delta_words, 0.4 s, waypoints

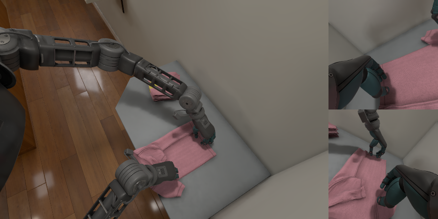R 13 744 181, -3 100 8, 96 1 28, 24, tips 15 27 124, 21 66 125, 4 67 125, -13 67 121. L 179 782 339, 0 100 0, -72 0 69, 22, tips 15 -28 124, 21 -66 126, 4 -65 125, -12 -66 121. Base. Camera 816, 2 85 53, 100 -2 0

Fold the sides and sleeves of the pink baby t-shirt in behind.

R right 24 near 32 tipnear 4 cw 28 open 1t500500500i500500500m500500500r500500500 L right 33 up 25 near 57 ccw 7t500500500i500500500m500500500r500500500 B500500500
